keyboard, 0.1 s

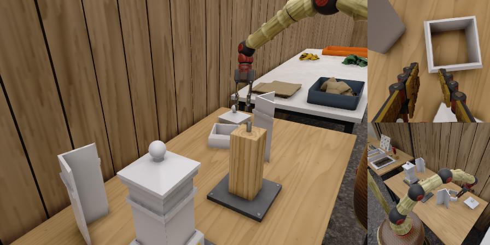R 262 488 1208, -10 94 -32, -95 1 32, 34. Base. Camera 1388, -2 42 91, 100 5 0

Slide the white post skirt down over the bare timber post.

> a1 f8 s2 q1
